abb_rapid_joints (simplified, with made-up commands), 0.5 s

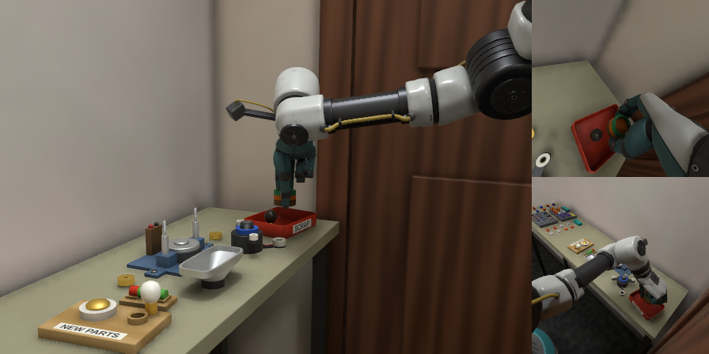R joints 8 38 69 1 -76 87, 365 -630 61, 0 0 -100, -3 -100 0, 35, tips 15 22 124, 24 72 126, 6 72 125, -10 43 56, -22 42 51. Torso joints 452. Base. Camera 412 359 284, -1 -98 -18, -100 1 0
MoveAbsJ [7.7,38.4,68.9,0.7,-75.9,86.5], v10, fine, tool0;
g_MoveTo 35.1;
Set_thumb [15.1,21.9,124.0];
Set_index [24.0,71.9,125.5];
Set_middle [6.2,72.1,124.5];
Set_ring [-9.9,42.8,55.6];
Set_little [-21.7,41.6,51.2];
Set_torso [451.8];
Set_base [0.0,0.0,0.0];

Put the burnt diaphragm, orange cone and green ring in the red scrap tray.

MoveAbsJ [9.3,36.0,63.3,-1.9,-71.6,86.6], v50, fine, tool0;
g_MoveTo 20.2;
Set_thumb [15.9,34.2,121.5];
Set_index [22.7,63.3,123.8];
Set_middle [6.2,67.4,123.3];
Set_ring [-10.0,43.0,55.2];
Set_little [-21.0,40.8,52.1];
Set_base [-0.1,0.1,0.0];
